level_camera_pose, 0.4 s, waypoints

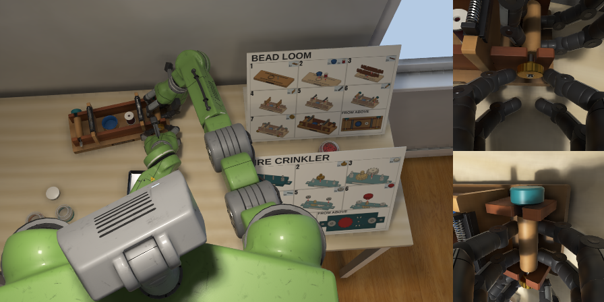R -212 1422 699, -48 87 -11, 84 50 20, 15, tips 18 -16 145, 18 16 146, -18 15 145, -18 -16 145. L -198 1436 625, -14 76 63, 97 -3 24, 28, tips 19 23 147, 18 -21 146, -18 -16 145, -18 16 145. Base. Camera 1469, 0 93 37, 100 0 0
R447856425452587489584550520015t500500500i500500500m500500500r500500500 L451859406486576563597497524028t500500500i500500500m500500500r500500500 B500500500

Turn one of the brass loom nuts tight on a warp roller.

R447857424452587488585550520000t500520491i500472486m501472486r501529485 L451858407524564573582446521007t500489497i500514495m500511497r500490497
